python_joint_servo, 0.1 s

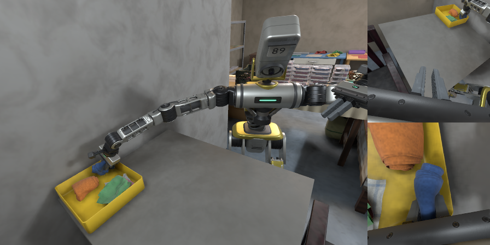R joints 73 65 -79 28 59 -66 -6, 384 -790 55, -8 -55 -83, -36 -76 54, 20. L joints 116 74 -80 125 126 -64 -10, 355 142 348, 29 -71 -64, -92 -38 0, 14. Torso joints 337. Base. Camera 982 -187 637, -86 -23 -45, -22 97 -8
right.servo_j([1.266, 1.139, -1.376, 0.491, 1.028, -1.158, -0.113])
right.gripper.move(0.020)
left.servo_j([2.020, 1.283, -1.389, 2.183, 2.202, -1.114, -0.167])
left.gripper.move(0.014)
torso.move(0.337)
base.move(0.000, 0.000, 0.000)

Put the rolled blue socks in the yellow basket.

right.servo_j([1.250, 1.144, -1.374, 0.510, 1.030, -1.153, -0.091])
right.gripper.move(0.018)
